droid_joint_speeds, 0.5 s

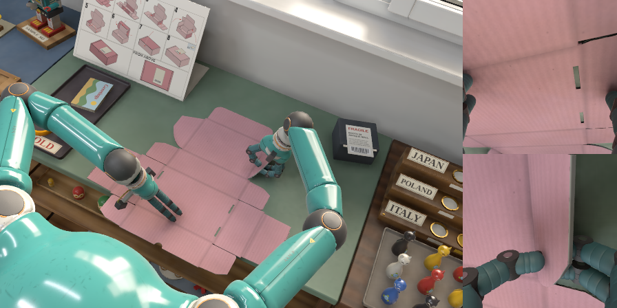R joints 110 49 -68 62 100 -80 127, 662 -109 778, 1 32 -95, -1 -95 -32, 1, tips 0 -5 126, 12 13 130, -12 13 130. L joints 106 65 -72 142 63 -83 -6, 424 85 779, 38 -17 -91, 33 94 -3, 126, tips 0 76 145, 12 -74 147, -12 -74 146. Torso joints 312. Base. Camera -193 -300 1861, 61 20 -77, 44 -89 11

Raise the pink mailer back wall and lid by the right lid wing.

[-0.22, 0.64, 0.14, 1.18, -0.37, 0.84, 0.28, 1.00, 0.000, 0.002, -0.001, 0.000, -0.003, -0.001, 0.000, -0.002, -0.001, 0.00, 0.00, 0.00, 0.00, 0.00, 0.00, 0.00, 0.00, 0.000, -0.002, 0.002, 0.000, 0.000, 0.000, 0.000, 0.000, 0.000, 0.000, 0.000, 0.000, 0.000]
